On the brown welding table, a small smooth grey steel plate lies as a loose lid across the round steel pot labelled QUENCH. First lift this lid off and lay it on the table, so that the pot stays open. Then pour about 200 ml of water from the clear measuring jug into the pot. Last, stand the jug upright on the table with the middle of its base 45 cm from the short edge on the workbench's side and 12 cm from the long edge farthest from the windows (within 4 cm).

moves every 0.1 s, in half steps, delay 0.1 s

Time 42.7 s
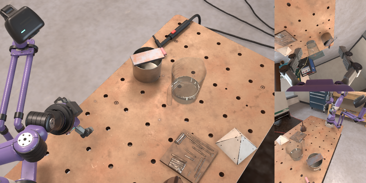C555 R458679357517582555436467569082

hold
R502502503501502502500
R505504511503508508500
R511506524506516516500
R520510537510524522500
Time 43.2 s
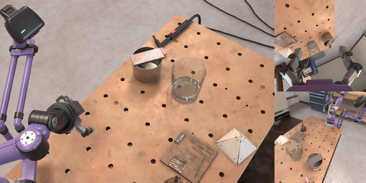C555 R459680358516582556440463571082

R526514550516532530500
R530518562519540535500
R531520568517546537500
R534522569517546537500
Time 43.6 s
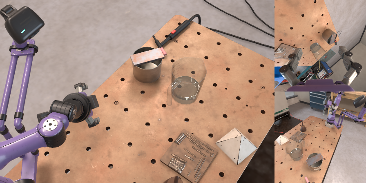C555 R465684371512578561472444578082

R534522571519548535500
R533524574518548534500
R533524574518548534500
R533526574518550534500
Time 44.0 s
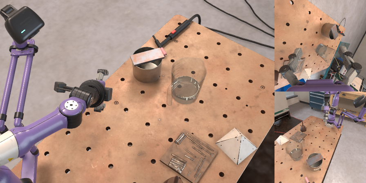C555 R472689387513574566517433572082

R533528574518550534500
R533530574518550534500
R531530575520550533500
R530530574518550531500
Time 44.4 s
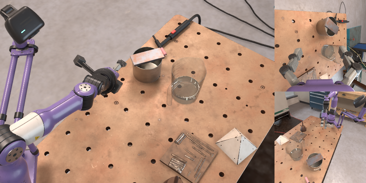C555 R480696404520570568558435550082

R530530574518550531500
R529530572521550532500
R528532570521550532500
R528534570522550529500
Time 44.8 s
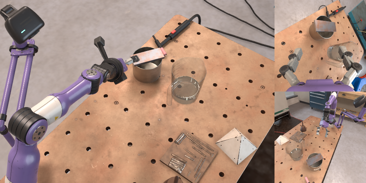C555 R486703420529567568585449514082

R529534568522550529500
R526534564523550530500
R522536562525550529500
R521536560526550528500
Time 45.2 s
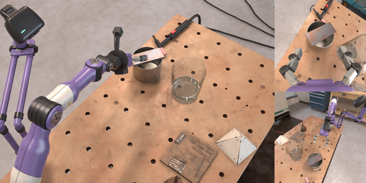C555 R492711435540564565592471473082

R521534553526546524500
R517530544523538520500
R512522533518528517500
R509514520512520511500
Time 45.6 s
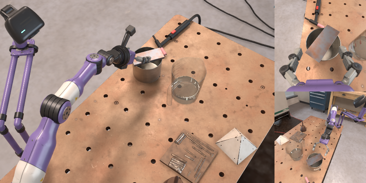C555 R496718446549561562581494442082

R503506512508512504500
R501502504504504502500
hold
hold
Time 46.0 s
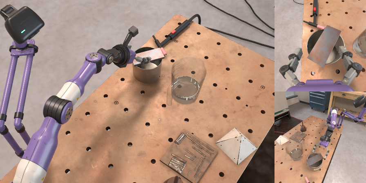C555 R497720448551560561577500436082

R501500502
R506506506
R513516508
R514526510
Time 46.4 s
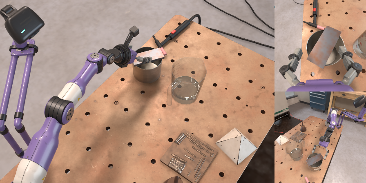C555 R498721449551560561577500436082

R514530510
R513524501
R510514493
R507506486
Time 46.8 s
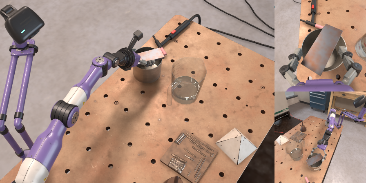C555 R501726449551560561577500436082

R506502477
R507500474
R508500476
R509500474
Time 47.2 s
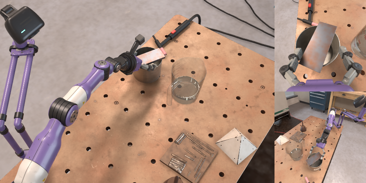C555 R502727445551560561577500436082

R512502475
R513502477
R514500478
R510500483
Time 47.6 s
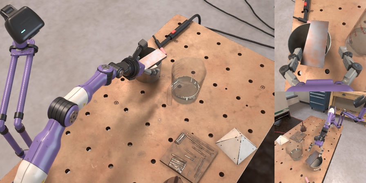C555 R505727439551560561577500436082

R509500489
R503496498
R496490508498500501500
R494480516495500503500
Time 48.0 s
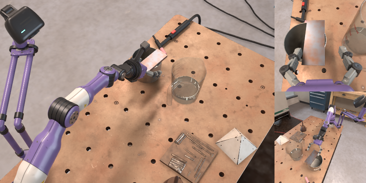C555 R506726438551560561577500436082

R496470519493500504500
R498472518493500504500
R499480513495500503500
R499490506497500502500
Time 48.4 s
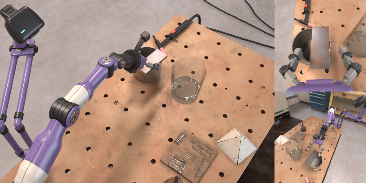C555 R505720442549565558577500436082

R499496503
hold
hold
R502508503500502500488
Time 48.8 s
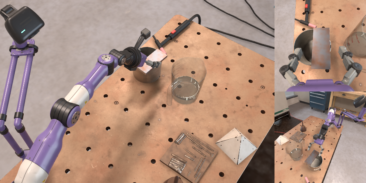C555 R505719442548566558577500436082

R505514504500506500500
R507520507500508500500
R508524509502508499500
R507520507
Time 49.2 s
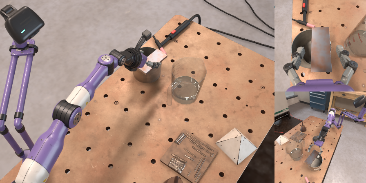C555 R506723443551566555574500432070

R505510504
hold
R500502500
R500502500500500500460
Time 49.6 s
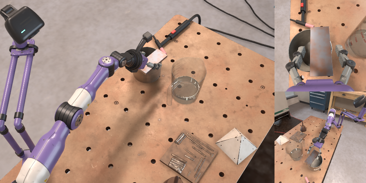C555 R507725444552565555573500432070

R500500500500500500460
R500500500500500500460
hold
R500500500500500500460
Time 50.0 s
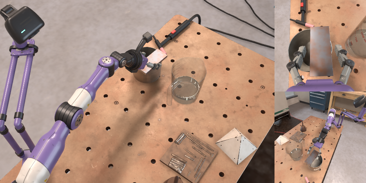C555 R507725444552565555573500432061

R500500500500500500460
R500500500498500501490
R500496500498500501490
R499490498500500500490
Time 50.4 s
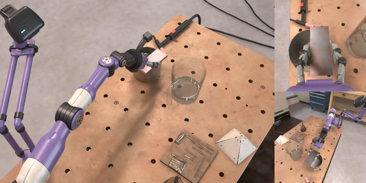C555 R507725444552566555573500432050

R497478495
R494468494
R494470494
R495480496
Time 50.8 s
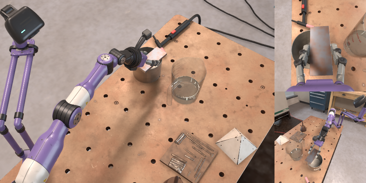C555 R506721443552566555573500432050

R497488499
R500494500
hold
hold
R499496496
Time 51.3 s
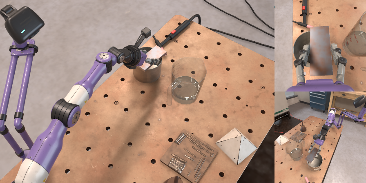C555 R506719443552566555573500432050

R498496489
R498494482500500500500
R495494472498500501500
R493494461
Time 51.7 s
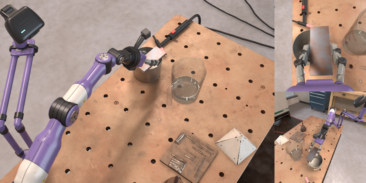C555 R506719440552566555573500432050

R490494453498498501500
R489496445
R488500438501498502500
R486508432501498502500
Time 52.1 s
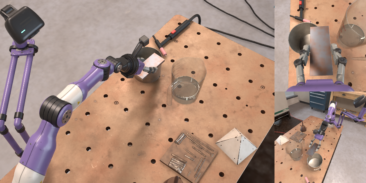C555 R504718430550567555574500432050

R485514428499498503500
R486524422499498503500
R489536419498496501500
R494546420
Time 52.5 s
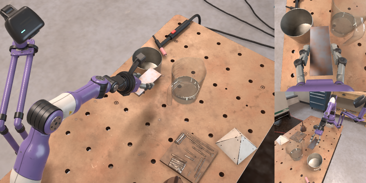C555 R500721414548567557575502434050

R501552422
R511554427
R523556434499500498500
R529554447
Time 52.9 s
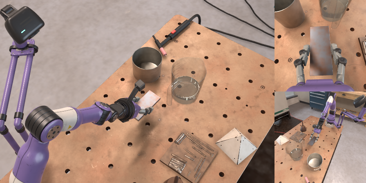C555 R500732397548567557576501435050

R529550461501502497500
R520542477
R511532488
R504522495
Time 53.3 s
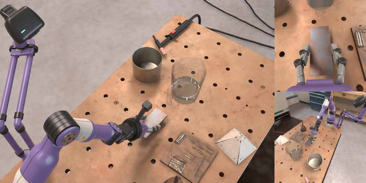C555 R506744388549566557576500435050

R501514497
R499508498
R500504500499500498518
hold
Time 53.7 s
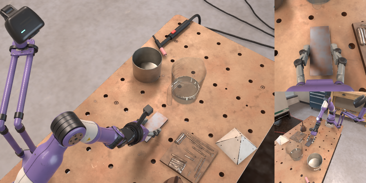C555 R507748387549566557576500434050

hold
hold
hold
hold
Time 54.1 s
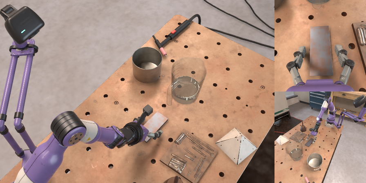C555 R507748387550566557576500434068

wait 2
R499494498
R498484497
R502470496503502501500
R508456494503504501482
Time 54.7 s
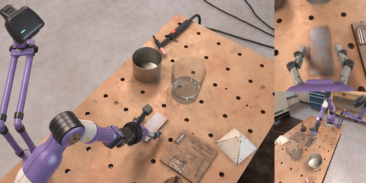C555 R507746387550566557576499435068

R524442496500508500500
R539434500502512499500
R555430506503514498500
R567428510503516498500
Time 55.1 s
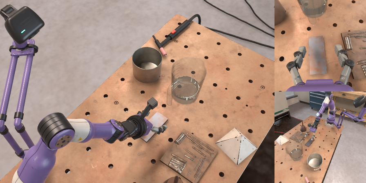C555 R511734386553565555572501430066

R571428515504518499500
R569428521506518498500
R564436531505518497500
R559444545505520497500
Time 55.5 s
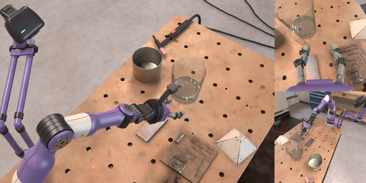C555 R527718390560563549562503422050

R552456559507518496500
R546470568507516496500
R535486563507514496500
R524498554504512495500
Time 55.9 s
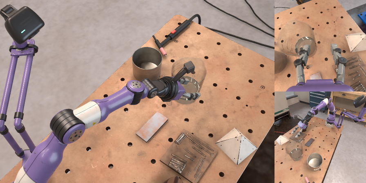C555 R539708402567560543551505414050

R515504540502506496500
R508506523502504496500
R505504511
hold
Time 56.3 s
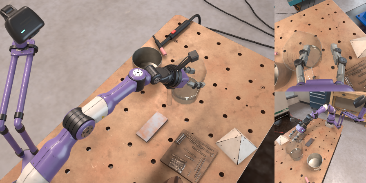C555 R543708410571558539545505411050

hold
R498502501
hold
R500502500
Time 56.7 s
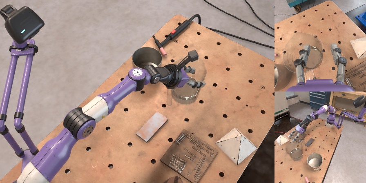C555 R543708411572557540545505411050

R504510502
R507520503
R511532505
R513540508
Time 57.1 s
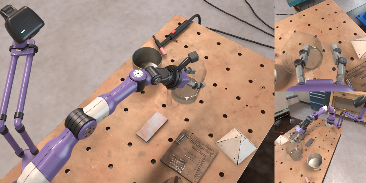C555 R544710411572557540545505411050

R512538507
R511532505
R508522504
R504514502
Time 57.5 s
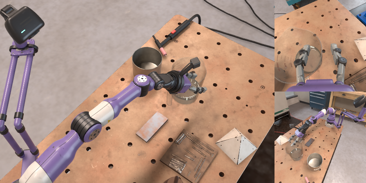C555 R546719413572557540545505411050

hold
hold
hold
R500500500500500500460
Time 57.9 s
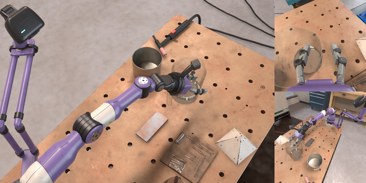C555 R547720413572557540545505411050

R500500500500500500460
R500500500500500500460
hold
R500500500500500500460
hold
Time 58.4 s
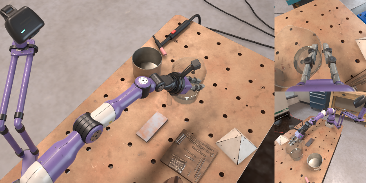C555 R547720413572557540545505411009

hold
hold
hold
hold
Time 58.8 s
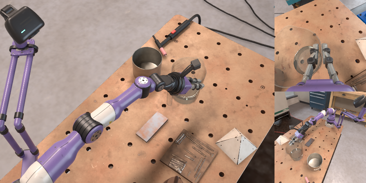C555 R547720413572557540545505411007

R500496500
R500490500
R501478502
R501466502
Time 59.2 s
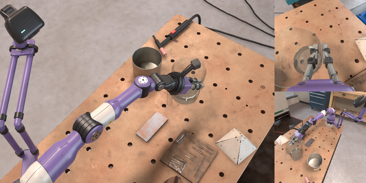C555 R547719413572558539545504411007

R501466502
R500472500
R500484500
R501490502
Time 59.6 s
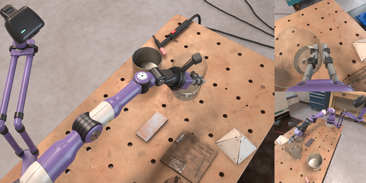C555 R547713413572558539545505411007

hold
R500498500503500501500
hold
hold
